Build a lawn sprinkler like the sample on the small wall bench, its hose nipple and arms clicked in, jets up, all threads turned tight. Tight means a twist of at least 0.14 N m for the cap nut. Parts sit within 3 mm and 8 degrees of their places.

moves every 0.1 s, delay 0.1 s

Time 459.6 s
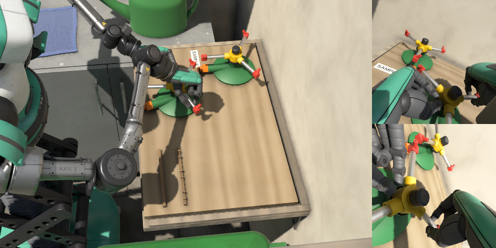C552 R509774480521591464587499550001t515535624i516556625m507545563r490542556l478542551e461745402 L493775503546549426415500447000t515462624i516444625m506456574r490460566l479461560e388720573

hold
hold
R499500501500499500500 L499499501501500501500
R499500501500499501500e503494498
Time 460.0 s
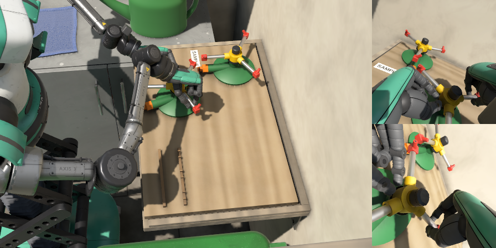C552 R508774480521591465587499550000t515535624i516556625m507545563r490543556l478542550e461745402 L493775503546550426415500447000t515462624i516444625m506456574r490460566l479461560e388720573

R499500501500499501500e504491497
Re503493498
R499500501501500500500
hold
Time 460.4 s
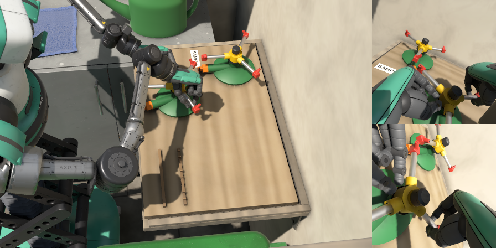C552 R508774480521591465586500551000t515535623i516556625m507545563r490543556l478542550e462742401 L493775503546551427415500447000t515462624i516444625m506456574r490460566l479461560e388719573

hold
R500499500
Rt502510497i502490496
Rt500503499i500497499
Rt500499500i500501500
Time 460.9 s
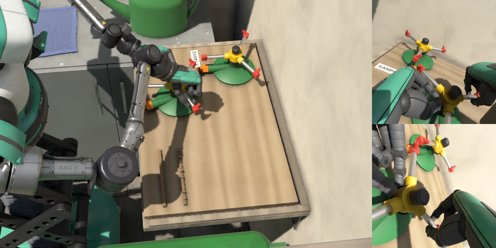C552 R508774480521592466586500551001t516535624i517556625m507545563r490543556l478542550e462742401 L493775504546551427415500447000t515462624i516444625m506456574r490460566l479461560e388719573

Rt500499500
Rt500498500i500502500
Rt500498500i499502500
Rt500494500i499507500m500500502r500499501l500499501
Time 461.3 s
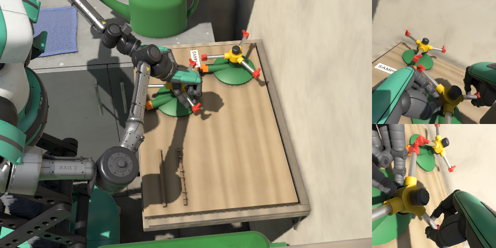C552 R508774480521591465586500551004t515533624i516558625m507545563r490543556l478542550e462742401 L493775504546551427415500447000t515462624i516444625m506456574r490460566l479461560e388719573

Rt500490500i499512500m500501504r500498504l500499503
Rt500492500m500499506l501498506
Rm500499503r500499507
Rm500498505l500500502
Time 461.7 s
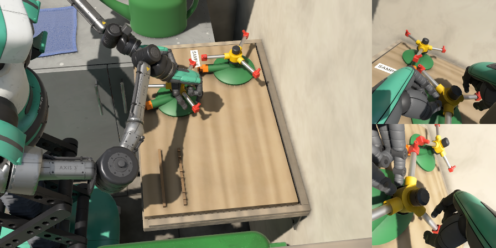C552 R508774480521591465586500551018t515524624i515570625m507545568r490541560l479540555e462742401 L493775504546551427415500447000t515462624i516444625m506456574r490460566l479461560e388719573

Rm499499505r500500504l500500502
Rl500499502
Rm500500502r500500502l501499503 L500500500500501499500
R500500499501500501500t500500501m500500501
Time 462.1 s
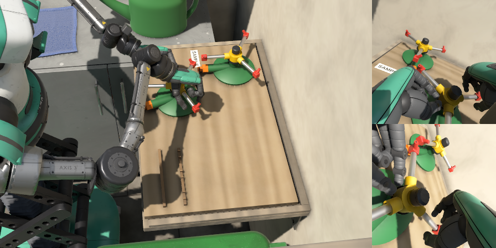C552 R508774480521591465586500551019t515523624i515571625m506543573r490541565l478539558e462742401 L493775503545550427415500447000t515462624i516444625m506456574r490460566l479461560e388719573

R503498495504499503500
R506496490508498505500
R507495487511498506500
R507497485513499508500
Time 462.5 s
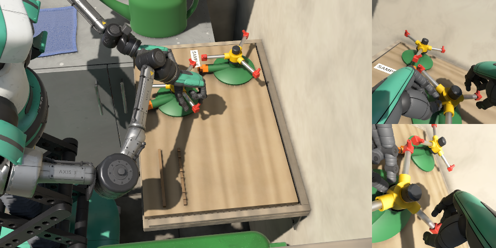C552 R510773478517595473585500552019t515523625i515571625m506543574r490541566l479539559e462743397 L493775504545550426415500448000t515462624i516444625m506456574r490460566l479461560e388720573

R511499479522499514500
R514502474531499520500
R505503474534500522500
R494503479532501520500e478525462
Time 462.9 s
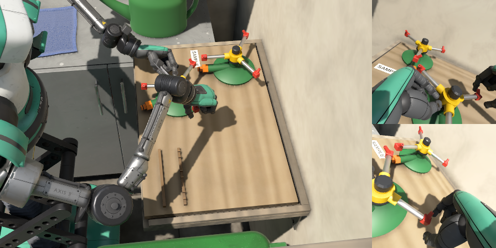C552 R513773470494599509584500554019t515523625i515571625m506543574r490541566l479539559e459750382 L493775504545550426415500448000t515462624i516444625m506456574r490460566l479461560e388720573

R490502488523501514500
R491500496513500507500 L499499501
R495500500505500503500 L499499501499500500500
L500500501
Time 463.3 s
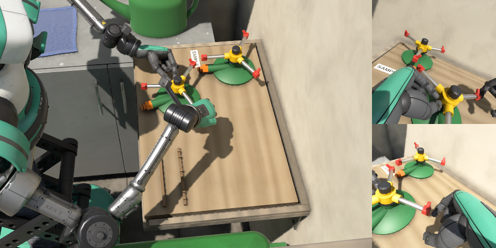C552 R509773467477590537585499553019t515523625i515571625m506543574r490541566l479539559e452758371 L493775504545550426415500448000t515462624i516444625m506456574r490460566l479461560e388720573

hold
hold
R498500503 L500500499
R496500506 L501500498
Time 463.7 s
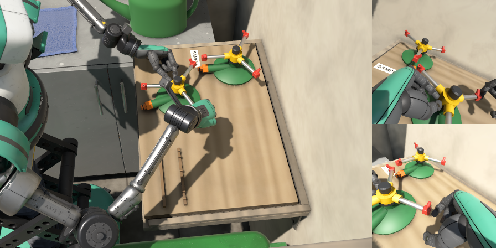C552 R509774467477590537585500553019t515523625i515571625m506543574r490541566l479539559e451759371 L493775504545550426415500448000t515462624i516444625m506456574r490460566l479461560e388720573

R495499507500500499500 L502500497
R495498506 L503500495
R495498507 L503499493
R494498510 L503499491
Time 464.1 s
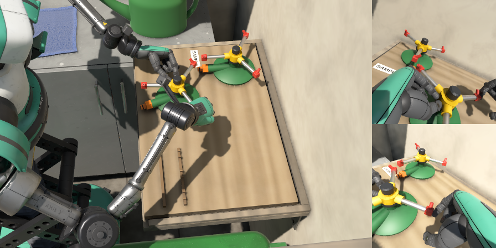C552 R508773468478590537585499552019t515523625i514571625m506543574r490541566l479539559e451759372 L494775503546550426415500447000t515462624i516445625m506456574r490460566l479461560e389720573

R492498512 L504499489500501500500
R490498514i501499501 L505499487i500499501
Ri502498501
Lt502499500
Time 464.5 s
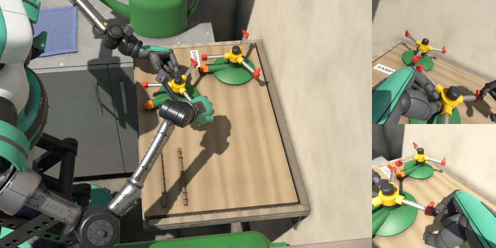C552 R508773469480591536587500550020t515523625i514573626m506543574r490541566l479539559e452759372 L495775503547551428416500446000t514463625i516445625m506456574r490460566l479461560e390720573

hold
Ri503496500
R491499512t500498500i503497500 L503500487t503501500i500496501
R494500508t500494500i503502500 L502500492t503508499i499489500
R498500502i504503500 L500499498t503515499i499481499
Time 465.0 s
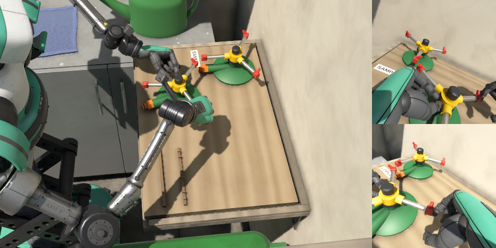C552 R508773469480591536587500550021t515522625i514573626m506543574r490541566l479539559e452759372 L495775503547550427416500446000t514463624i516444625m506456574r490460566l479461560e390720573

R502500497i504503500 L498498502t503518500i499480500
R503497491i503502500 L495494507t503518501i499481500
R495483486i502502500 L488483509501502500500t503514501i499487500
R486470483500498500500i500501500 L482475510502504501500t501501501i500497500
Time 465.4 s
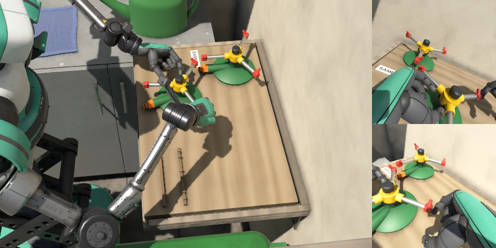C552 R508772467478590537585499553028t515517625i517577626m506543574r490541566l479539559e451759371 L493774506545550426415500448024t516479623i515424625m506456574r490460566l479461560e387719573

R485472485500497500500i498500500 L483479508504506502500t500478496i502519497m500500498r500500498l500500498
R488482489 L489487506505508502500t498497501i500501501m500501500r500499500l500500499
R492487491500498501500i498500500 L494492505505509502500t499501501i500501501m500500501r500500501l501500500
R493488492500498501500 L496492505505509503500t499501501i500501501m500500501r500500501l500500501e497481499
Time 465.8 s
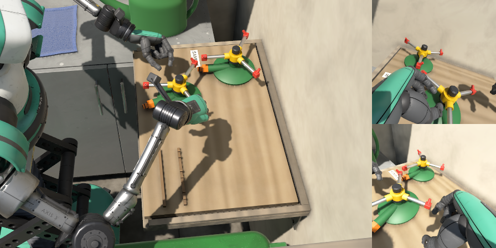C552 R502762461477590537584499555028t515517625i516577626m506543574r490541566l479539559e451756366 L486766509537556426410500456014t516472623i515429625m506457574r490460565l478461559e376715572

R492488492500498500500 L495491504506509503500t501480495i502521495m500500498r500500498l500500499
R491488492 L494491503506509502500t500501500i500502500m499500500r499500500l500500501
R492490493500499500500 L493492502505508501500m500500501r500500501e504473496
R495494495 L495493502504507501500r500500501l500500501e501482497
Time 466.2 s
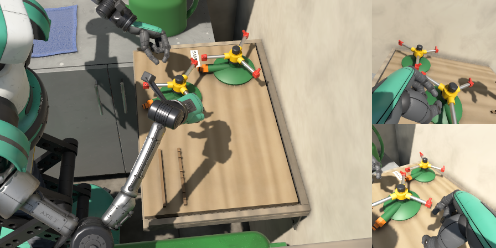C552 R499757457476590536582499557028t515517625i515577626m506543574r490541566l479539559e451755363 L484763511525563427405500468006t516467623i516437624m506457573r490460565l478461559e376704571

R497496497500499501500 L496494503505506501500i499497501e497494498
R496496497 L496495503505507501500e493503500
R496495497500499500500 L495494503504507501500e493506500
R496495497 L494493502504507501500
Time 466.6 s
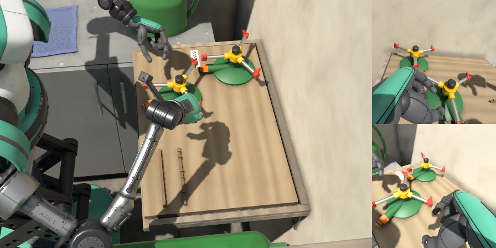C552 R497755455475590536582499558028t515517625i515577626m506543574r490541566l479539559e450755361 L482761513517568429403501477017t515476624i515430626m506457574r490460566l478461560e375700570

R496495496500499500500 L494494502504507501500
R497496496 L493493503506509501500
L489489506509513501500
L487487507511516501500
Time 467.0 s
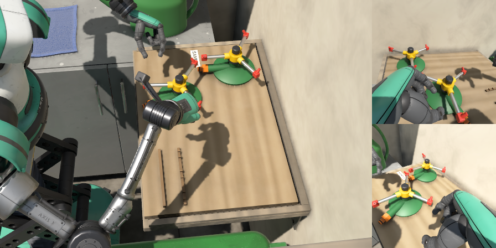C552 R496753454475590536581499559028t515517625i515577626m506543574r490541566l479539559e450754360 L478758514507574434401500490017t515476624i515430626m506457574r490460566l478461560e373702570

L488489506509514500500
L492492504506510500500
L496496502503505500500
hold
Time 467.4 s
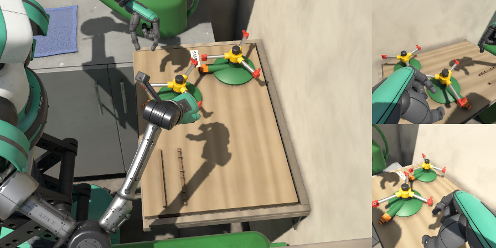C552 R496753454475590536581499559028t515517625i515577626m506543574r490541566l479539559e450754360 L473754517496582442400500508017t515476624i515430626m506457574r490460566l478461560e371703569

hold
hold
hold
hold
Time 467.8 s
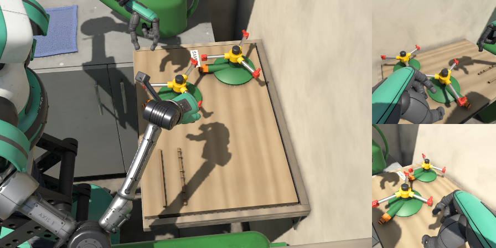C552 R496753454475590536581499559028t515517625i515577626m506543574r490541566l479539559e450754360 L473754517496582443400500508017t515476624i515430626m506457574r490460566l478461560e371703569

hold
hold
hold
hold
